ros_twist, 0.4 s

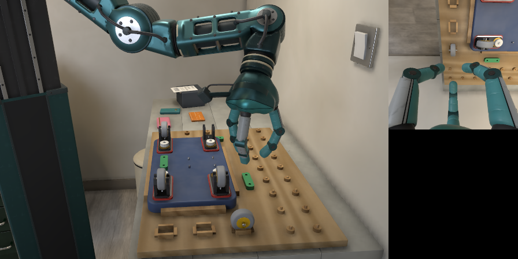R 497 303 1016, 0 0 -100, -47 88 0, 40, tips 0 -28 152, 25 14 153, -25 14 153. Base. Camera 922 -137 1323, -75 53 -40, 59 81 -1

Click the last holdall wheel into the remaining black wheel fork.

twist: {linear: {x: -0.001, y: 0.000, z: -0.103}, angular: {x: 0.00, y: 0.00, z: 0.00}}
gripper: {position: 0.041}
thumb: {thumb_x: 0.000, thumb_y: 0.000, thumb_z: 0.000}
index: {index_x: 0.000, index_y: 0.000, index_z: 0.000}
middle: {middle_x: 0.000, middle_y: 0.000, middle_z: 0.000}
cmd_vel: {linear: {x: 0.000, y: 0.000}, angular: {z: 0.000}}
